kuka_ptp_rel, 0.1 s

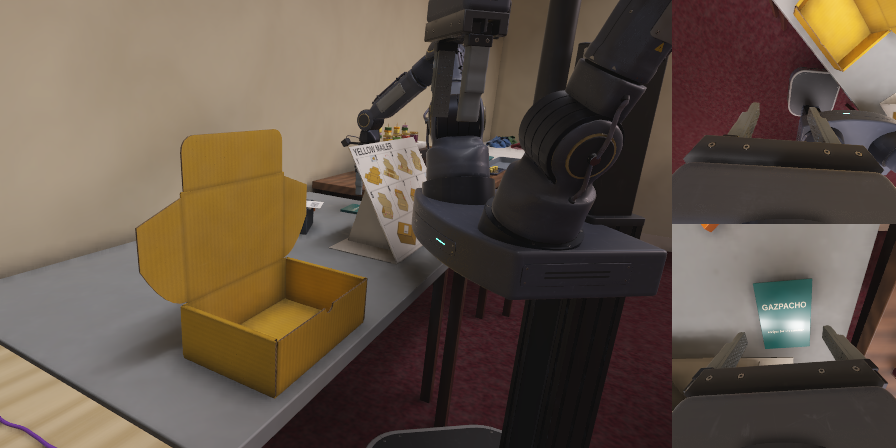R joints -71 -42 -132 86 -48 50 -13, 146 -668 83, 0 0 -100, -58 -82 0, 110. L joints -1 -13 -4 112 -21 81 0, 292 313 382, 0 0 -100, -1 -100 0, 70. Torso joints 574. Base. Camera 511 822 396, -17 -95 -28, -99 16 5

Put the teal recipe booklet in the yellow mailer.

R: PTP_REL {A1 0.34, A2 -3.45, A3 1.47, A4 -0.87, A5 -3.96, A6 0.30, A7 1.78}
L: PTP_REL {A1 -0.04, A2 -0.04, A3 0.09, A4 -0.26, A5 0.03, A6 0.32, A7 0.01}
SET_torso({t1 -1.7})
